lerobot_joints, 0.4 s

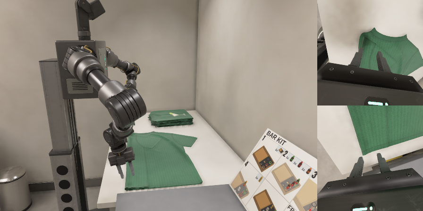R joints 64 54 -137 132 -20 -62 -138, 250 -318 883, 22 1 -98, 98 1 22, 40. L joints 60 53 -124 134 -43 -62 61, 252 305 893, 20 0 -98, 98 1 20, 40. Torso joints 912. Base. Camera 315 -1234 1470, 9 96 -27, 100 -10 -2
{"right_j1.pos": 64.0, "right_j2.pos": 54.1, "right_j3.pos": -136.7, "right_j4.pos": 131.7, "right_j5.pos": -19.6, "right_j6.pos": -61.6, "right_j7.pos": -137.6, "right_grip.pos": 36, "left_j1.pos": 59.5, "left_j2.pos": 52.7, "left_j3.pos": -123.7, "left_j4.pos": 133.8, "left_j5.pos": -43.1, "left_j6.pos": -62.4, "left_j7.pos": 60.9, "left_grip.pos": 36, "t1.pos": 912.5, "forward.pos": 0.0, "left.pos": 0.0, "turn_left.pos": 0.0}

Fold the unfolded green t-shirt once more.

{"right_j1.pos": 64.6, "right_j2.pos": 53.7, "right_j3.pos": -137.0, "right_j4.pos": 131.5, "right_j5.pos": -20.9, "right_j6.pos": -61.0, "right_j7.pos": -136.0, "right_grip.pos": 36, "left_j1.pos": 60.7, "left_j2.pos": 51.6, "left_j3.pos": -124.5, "left_j4.pos": 133.5, "left_j5.pos": -45.5, "left_j6.pos": -61.7, "left_j7.pos": 64.1, "left_grip.pos": 36, "t1.pos": 912.6, "forward.pos": 0.1, "left.pos": 0.0, "turn_left.pos": 0.0}
